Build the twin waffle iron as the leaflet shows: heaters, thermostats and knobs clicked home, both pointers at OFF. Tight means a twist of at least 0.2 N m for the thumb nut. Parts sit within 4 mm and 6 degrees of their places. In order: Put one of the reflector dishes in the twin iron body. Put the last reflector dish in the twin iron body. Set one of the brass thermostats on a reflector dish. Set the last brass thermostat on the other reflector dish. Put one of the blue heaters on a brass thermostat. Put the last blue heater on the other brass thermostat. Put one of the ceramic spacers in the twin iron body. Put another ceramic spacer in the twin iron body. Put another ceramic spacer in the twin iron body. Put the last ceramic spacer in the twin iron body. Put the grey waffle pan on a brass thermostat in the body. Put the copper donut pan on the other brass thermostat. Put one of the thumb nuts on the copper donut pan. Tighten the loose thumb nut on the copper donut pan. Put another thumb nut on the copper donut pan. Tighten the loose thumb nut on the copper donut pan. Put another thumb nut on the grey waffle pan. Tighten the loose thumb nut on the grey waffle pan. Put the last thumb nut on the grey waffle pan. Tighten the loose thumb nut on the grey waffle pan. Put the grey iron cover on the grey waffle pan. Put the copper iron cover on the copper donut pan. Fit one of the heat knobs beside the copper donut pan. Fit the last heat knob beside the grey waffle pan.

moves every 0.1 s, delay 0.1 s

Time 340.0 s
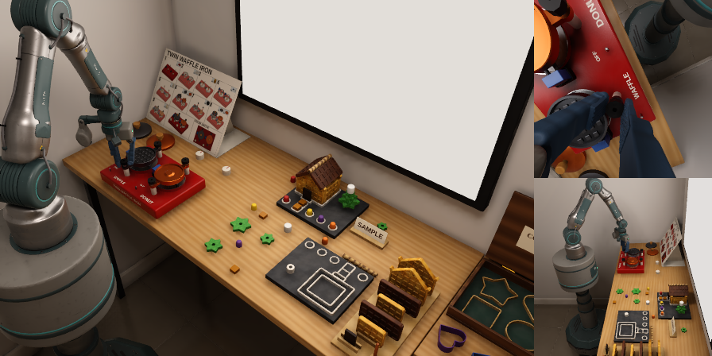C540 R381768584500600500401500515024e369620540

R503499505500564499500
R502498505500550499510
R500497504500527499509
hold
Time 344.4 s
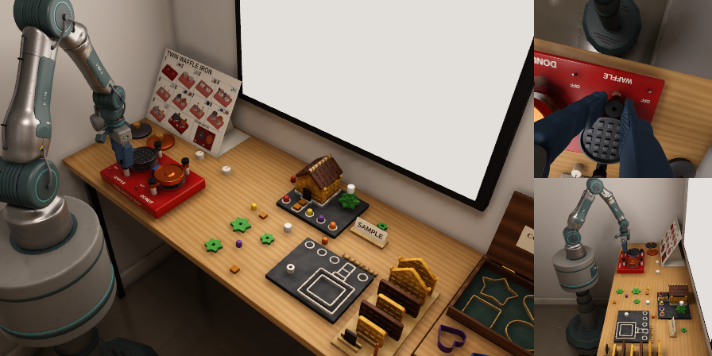C540 R382768587499600500439499580025e370621541

hold
hold
R499498500500500499510
R498497501500500499507
hold
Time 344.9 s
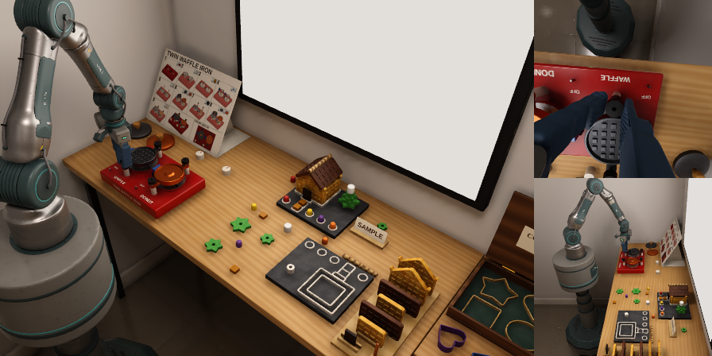C540 R382768587499600500442499581026e369621541

R498497500500495499500
R498498497500475499500
R496499494500453500500
R496499491500440500500
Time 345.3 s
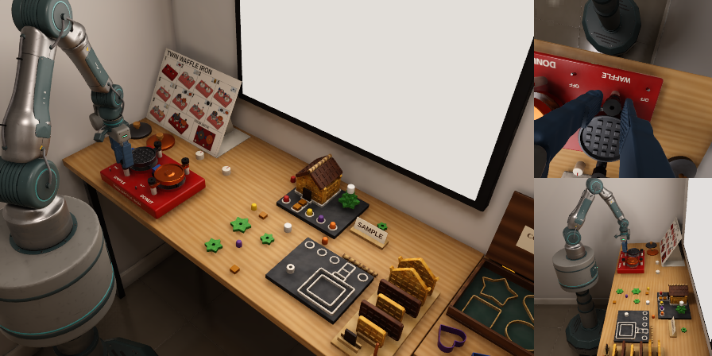C540 R381767587500600500419500559032e368621541

R497499490500437501500
R499499490500436501500
R501499490500437501500
R503499490500437500500
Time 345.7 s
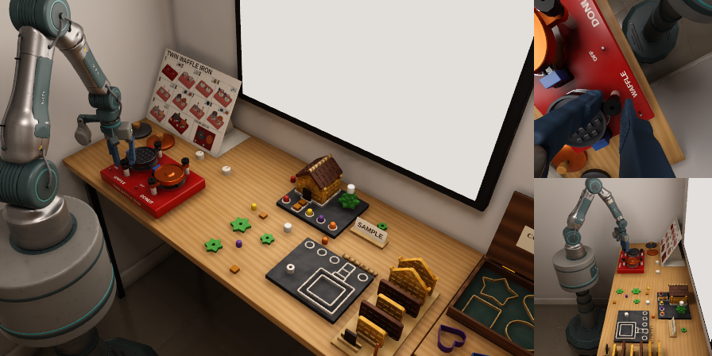C540 R380767583500600500403500475032e368620539

R504498491500437500500
R506498492500436500500
R507499494500437501500
R508499496500437501500
